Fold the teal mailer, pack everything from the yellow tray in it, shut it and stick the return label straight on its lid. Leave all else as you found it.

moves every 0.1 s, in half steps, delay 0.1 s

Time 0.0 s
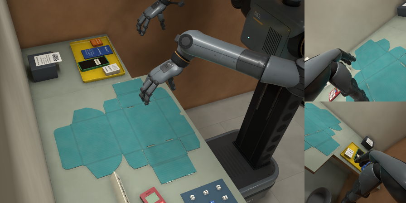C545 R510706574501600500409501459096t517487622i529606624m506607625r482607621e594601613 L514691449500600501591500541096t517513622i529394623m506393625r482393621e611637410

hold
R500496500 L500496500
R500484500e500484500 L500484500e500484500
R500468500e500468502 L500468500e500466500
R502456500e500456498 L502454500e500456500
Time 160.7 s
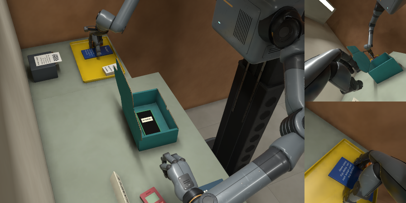C545 R439739576496598482460515590085t516496623i528597625m506598624r487540567e513633600 L523710382467571563534571438030t517476624i526430625m506430625r487460567e608660384

R509506482
R508494485m500497501
R503480495499500498500t500499500i500501500
R500472506507500498500
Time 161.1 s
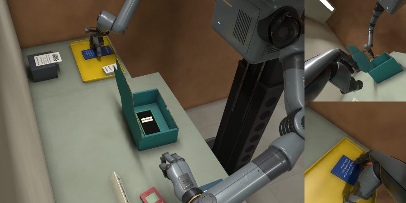C545 R440738574497598482460516590086t516496623i528597625m506599624r487540567e513633600 L523710382467571563534571438030t517476624i526430625m506430625r487460567e608660384

R503474511516500496500t500498500i500502500m500501500
R505484512524500496500
R506494510526498496500
R504498507516498496500
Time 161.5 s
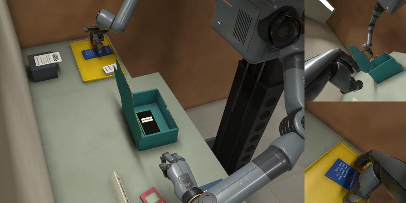C545 R441734576499600495460505591089t516494623i528599625m506599625r487540567e513632599 L523710382467571563534571438030t517476624i526430625m506430625r487460567e608660384

hold
hold
hold
R500524508t501503501i500499500m500499500
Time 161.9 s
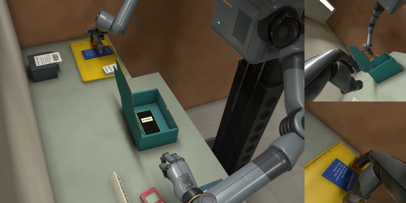C545 R442734577501600499459501591089t516494623i528599625m506599625r487540567e512633598 L523710382467571563534571438030t517476624i526430625m506430625r487460567e608660384

R500544516501502502500t501507501i500497500m500497500r500500499
R501542513t500503500m500498500r500500499
R499528504t500502500
R502522500t500505500i500496500m500496500r500500499
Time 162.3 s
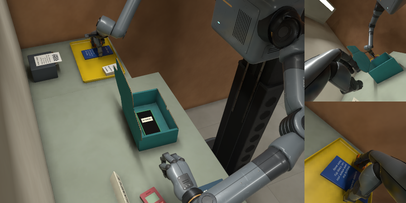C545 R441741580500600500460500592082t517499624i528597625m506597625r487540566e511636597 L522710382467571563534571438030t517476624i526430625m506430625r487460567e608660384

R504518501t500502500m500497500r500500501
R501510502t500504500i499495500m500495500r500500501
R500506502t500501500i500499500m500499500
Rt500506500i500497500m500496500r500500499
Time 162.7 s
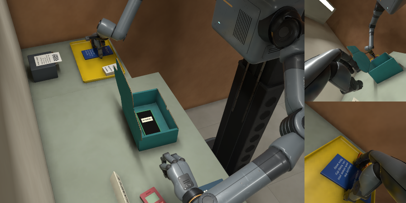C545 R442743580499600500460500592076t517501624i528592625m506594624r487540567e511639596 L523710382467571563534571438030t517476624i526430625m506430625r487460567e608660384

R500506502t500511500i500495500m500495500r500500497
Rt500512500m500494500
Rt501512500i500494500m500494500r500500497
R501506502t501512500i499493500m500494500r500500497
Rm500494500r500500497
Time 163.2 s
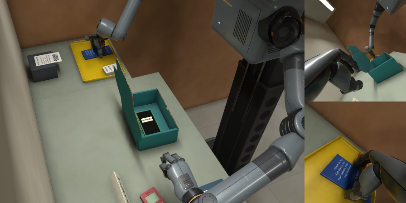C545 R441743580499600499460500592070t516504623i528590624m506591624r487540564e511639596 L523710382467571563534571438030t517476624i526430625m506430625r487460567e608660384

Rt501512500m500494500r500500497
Rr500500497
hold
Rr500501497
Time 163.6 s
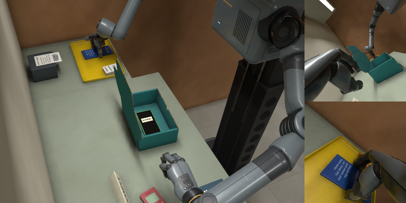C545 R441743580499600499460500592069t516504623i527589624m506590624r487540560e511638596 L523710382467571563534571438030t517476624i526430625m506430625r487460567e608660384

hold
R502498500
R502490500
R500484502r500501499
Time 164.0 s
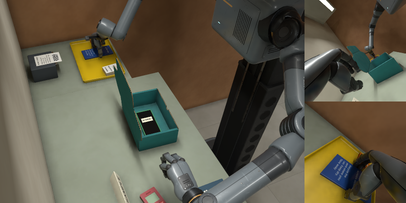C545 R442743580500600500460500592069t516504623i527589624m506590624r487541557e511638597 L523710382467571563534571438030t517476624i526430625m506430625r487460567e608660384

R500478502e500478502
R500464500e504470507
R500454498
R500468498
